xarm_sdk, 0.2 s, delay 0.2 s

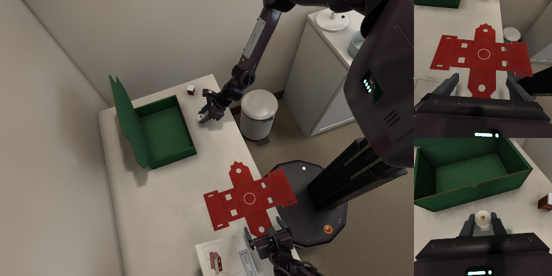R 490 -362 50, 67 -5 -74, -7 -100 0, 36. L 363 141 68, 7 -66 -75, -99 -10 0, 110. Base. Camera 494 212 994, -1 -44 -90, -98 19 -9
right.set_servo_cartesian([489.8, -362.1, 49.7, 180.0, -42.1, -4.2])
right.set_gripper_position(282)
left.set_servo_cartesian([362.5, 140.8, 68.0, 179.8, -41.8, -83.9])
left.set_gripper_position(850)
base.move(0.0, 0.0, 0.0)

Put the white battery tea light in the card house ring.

right.set_servo_cartesian([462.2, -268.4, 74.1, 179.9, -42.0, 3.1])
right.set_gripper_position(245)
left.set_servo_cartesian([362.4, 141.6, 67.9, 179.8, -41.8, -84.0])
